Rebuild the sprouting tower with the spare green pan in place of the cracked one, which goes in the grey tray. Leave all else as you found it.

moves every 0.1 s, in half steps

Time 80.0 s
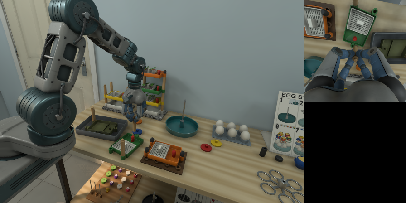C525 R484603421499600500448499585013t500485656i516500656m500516656r484500656e448496374

R516510498
R504504501
hold
hold
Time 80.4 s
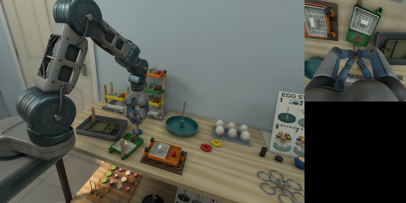C525 R486605421500600501448500585013t500485656i516500656m500516656r484500656e449497375

hold
R499504502
R497508501
R498510499
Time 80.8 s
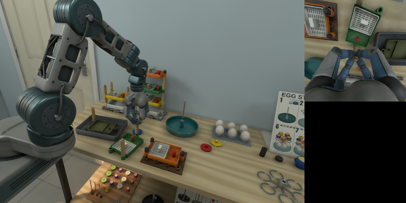C525 R485606421500600500448500585013t500485656i516500656m500516656r484500656e449497375

R500510500
R502510501
R500510500
R500510500
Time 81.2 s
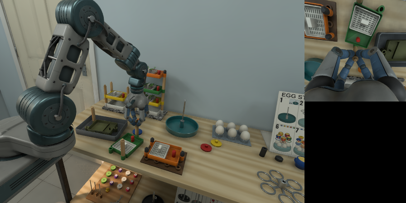C525 R485608421500600500448500585013t500485656i516500656m500516656r484500656e450498376

R500510500
hold
hold
hold
Rt500503498i494500497m500493497r506500497
